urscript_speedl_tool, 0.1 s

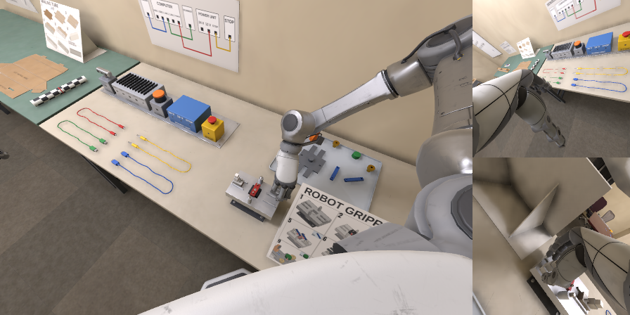R 155 623 318, -10 100 1, -18 -1 -98, 36, tips 14 24 134, 25 77 136, 6 77 135, -11 43 71. L -506 357 205, 0 100 0, 30 0 -95, 104, tips 9 10 133, 25 -112 135, 6 -113 135, -11 -113 131. Base. Camera 729, 0 81 59, 100 0 0

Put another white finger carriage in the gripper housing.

speedl(in_tool([-0.029, -0.008, 0.001, 0.04, 0.13, 0.70]), a=5) # right
rq_move(165) # right
set_thumb([0.000, 0.000, 0.000]) # right
set_index([0.000, 0.000, 0.000]) # right
set_middle([0.000, 0.000, 0.000]) # right
set_ring([0.000, 0.000, 0.000]) # right
speedl(in_tool([0.000, 0.000, 0.000, 0.00, 0.00, 0.00]), a=5) # left
rq_move(0) # left
set_thumb([0.000, 0.000, 0.000]) # left
set_index([0.000, 0.000, 0.000]) # left
set_middle([0.000, 0.000, 0.000]) # left
set_ring([0.000, 0.000, 0.000]) # left
set_base([0.000, 0.000, 0.00])
